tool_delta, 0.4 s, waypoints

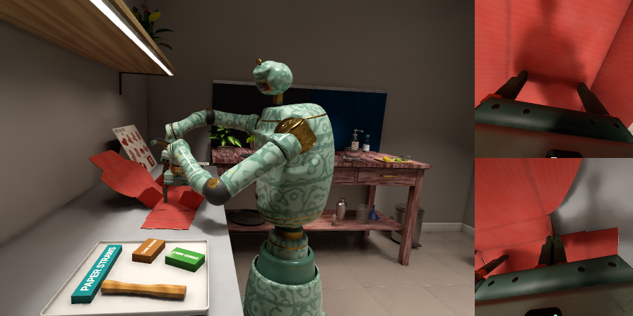R -322 308 1215, -20 98 -2, -5 1 100, 3. L -219 369 1055, 0 100 8, 100 0 4, 99. Base. Camera 384, 1 17 99, 100 -5 0

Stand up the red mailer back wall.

R454499504500503499501 L498499511499500498501 B500500500
